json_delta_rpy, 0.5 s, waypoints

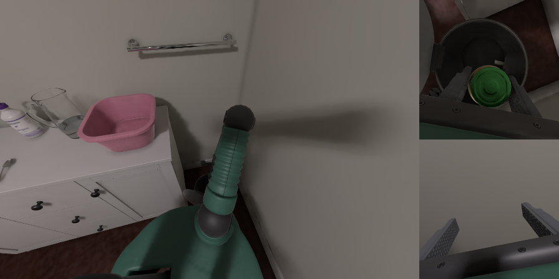R 235 -412 697, 92 21 -34, 21 -98 -2, 110. L 82 502 463, -14 7 -99, 43 90 0, 59. Base. Head 86 47. Camera 36 80 1302, 5 68 -74, 100 -7 0

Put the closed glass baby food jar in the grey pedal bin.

{"right": {"position": {"x": 0.0, "y": -0.1, "z": -0.1}}, "left": {"position": {"x": -2.6, "y": 1.2, "z": -186.3}, "rotation": {"roll": 0.0, "pitch": 0.1, "yaw": -0.5}, "grip": 0.46}, "head": {"pan": -0.2, "tilt": 0.0}}
